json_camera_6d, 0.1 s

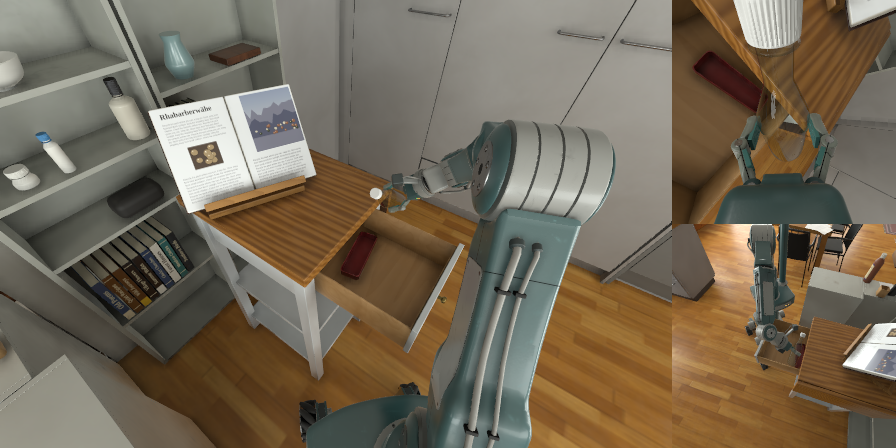R 143 -68 779, -62 26 74, -18 -97 19, 51. Camera 1482, 0 -68 -73
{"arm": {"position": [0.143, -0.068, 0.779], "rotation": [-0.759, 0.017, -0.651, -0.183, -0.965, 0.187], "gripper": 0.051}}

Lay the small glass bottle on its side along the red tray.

{"arm": {"position": [0.139, -0.038, 0.782], "rotation": [-0.752, 0.173, -0.636, -0.327, -0.935, 0.133], "gripper": 0.035}}
